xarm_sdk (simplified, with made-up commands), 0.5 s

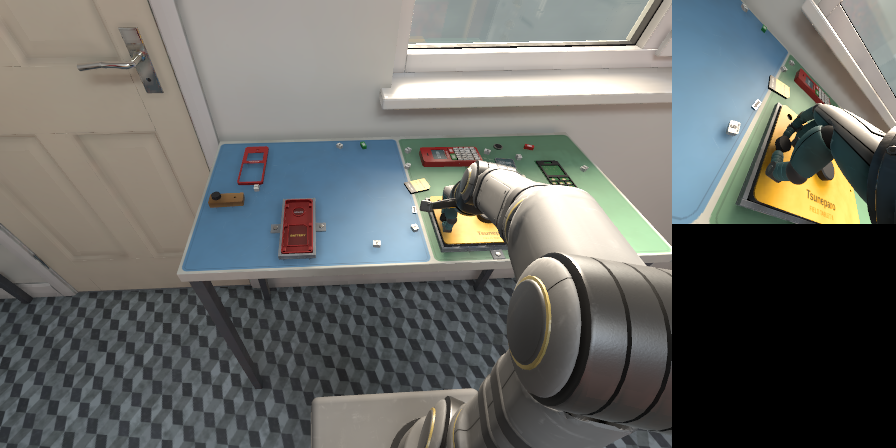R 468 -96 822, -1 0 -100, 97 -22 -1, 13, tips 14 22 91, 15 56 92, 5 37 62. Base. Head -3 48. Camera 18 154 1327, 67 -4 -74, -5 -100 0
arm.set_servo_cartesian([468.1, -96.1, 822.3, -179.3, 0.0, 77.0])
arm.set_gripper_position(132)
arm.move_thumb(14.0, 21.6, 90.6)
arm.move_index(14.5, 56.5, 91.6)
arm.move_middle(5.3, 36.9, 62.0)
base.move(0.0, 0.0, 0.0)
head.move(-3.0, 48.0)

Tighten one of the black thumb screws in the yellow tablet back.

arm.set_servo_cartesian([470.8, -94.9, 822.6, -179.7, -0.2, 133.1])
arm.set_gripper_position(129)
arm.move_thumb(13.9, 21.5, 90.6)
arm.move_middle(5.3, 36.9, 62.1)
base.move(0.1, 0.0, 0.0)
head.move(-3.2, 48.1)
